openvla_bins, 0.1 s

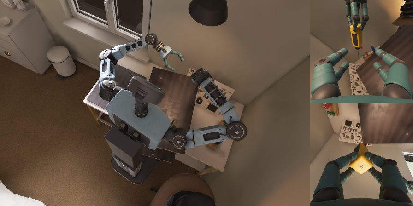R 267 -136 1192, 21 -3 98, -93 -31 20, 12, tips 19 -14 129, 19 14 130, -19 20 130, -19 -20 130. L 140 -240 1247, 73 67 12, -68 71 17, 62, tips 18 39 131, 19 -39 131, -19 -38 131, -19 39 131. Base. Camera 2448, 8 -40 -91

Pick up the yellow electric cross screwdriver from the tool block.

128 128 128 128 128 128 0 128 128 128 128 128 128 128 128 128 128 128 128 132 129 127 129 128 132 142 128 128 128 128 128 128 128 128 128 128 128 128 128 128 128
